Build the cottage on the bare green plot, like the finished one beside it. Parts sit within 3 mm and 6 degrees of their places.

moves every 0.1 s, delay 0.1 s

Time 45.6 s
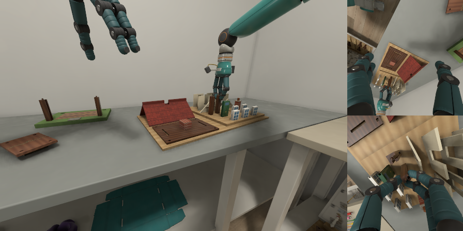C517 R552519387499600499492501600005t500487645i512513647m488505645e590437326 L465484316514597521417500556126t500575645i512426647m488426647e415428241 E454518

Ri500493497
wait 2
R500494500
R500487500
R500479501500496499500
R498473502500492500500
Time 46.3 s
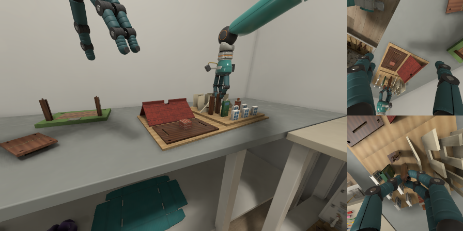C517 R553515387499600499491501600005t500487645i512513647m488505645e591436326 L465484316514597521417500556126t500575645i512426647m488426647e415428241 E454518

R497472504500487500500
R497475505500483500500
R497480505500482500500
R497485506500482500500
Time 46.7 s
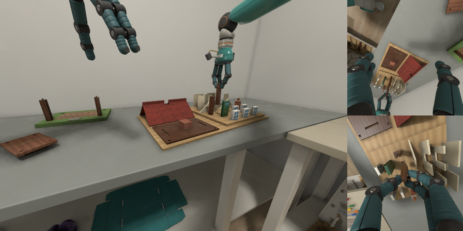C517 R551504388499600499470500595005t500487645i512513647m488505645e590435326 L465484316514597521417500556126t500575645i512426647m488426647e415428241 E454518

R497488506500481500500
R497490506501481500500
R497493506501482500500
R496494506500482500500
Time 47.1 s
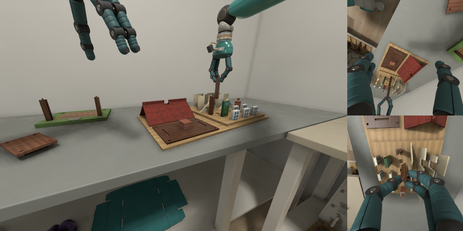C517 R550498391499600500444499583005t500487645i512513647m488505645e589437327 L465484316514597521417500556126t500575645i512426647m488426647e415428241 E454518

R496495506500482500500
R497496506500482500500
R497496505500481500500
R497497505500481500500
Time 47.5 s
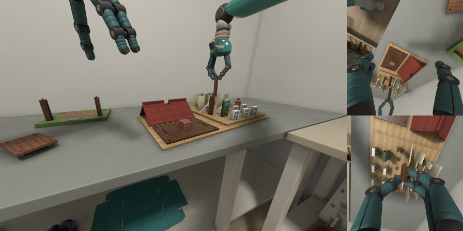C517 R549496394499600500423499564005t500487645i512513647m488505645e588440330 L465484316514597521417500556126t500575645i512426647m488426647e415428241 E454518

R497498506500482500500
R497498506500482500500
R497498506501482500500
R497498505500481500500
